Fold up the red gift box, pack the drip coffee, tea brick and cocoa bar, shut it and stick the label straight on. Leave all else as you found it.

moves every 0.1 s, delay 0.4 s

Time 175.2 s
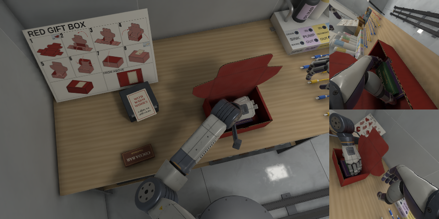C568 R624674342485598512424481562036t515521624i521572625m503573625r488573622l473575609e720641280 L571721332493595529403500475096t514517621i521390622m504392624r488395622l472399604e496686254

Lt500499500r500497498
Lt501497502l499496497
Lt501498501
Lt501498500
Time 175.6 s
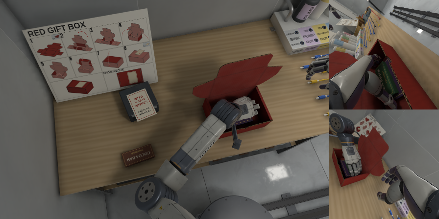C568 R624674342485598512424481562036t515521624i521572625m503573625r488573622l473575609e720641280 L571722332492595529403500475096t515526615i521382616m504383619r488383616l473392600e496686254

Lt499499500l499497497
Ll499497497
hold
hold
L500482501494500498500
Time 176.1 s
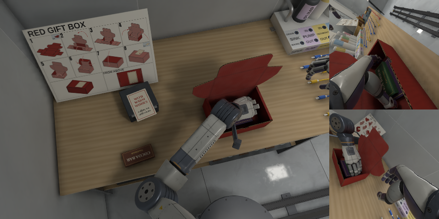C568 R624674342485598512424481562036t515521624i521572625m503573625r488573622l473575609e720641280 L571722332492595529403500475096t515522617i521385618m504384619r488383616l472390598e496686255

L499465501487500497500
L495451502482500495500
L489453500481499495500
L477458497484495495500
L466466492489490496500
L453479487494486498500
